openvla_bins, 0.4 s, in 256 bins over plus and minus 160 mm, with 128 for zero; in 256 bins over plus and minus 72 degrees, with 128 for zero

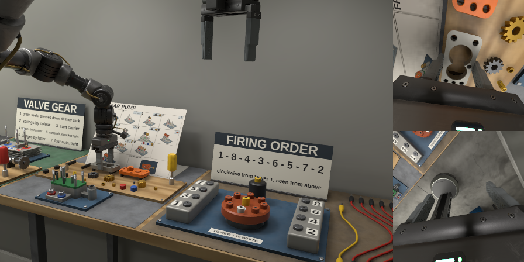R 58 -148 665, -3 98 22, 61 19 -77, 110. L -376 139 1429, -3 98 21, -39 19 -90, 58. Camera 484, 3 -98 -22

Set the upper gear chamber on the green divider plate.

128 128 128 128 128 128 255 126 119 118 128 128 128 111
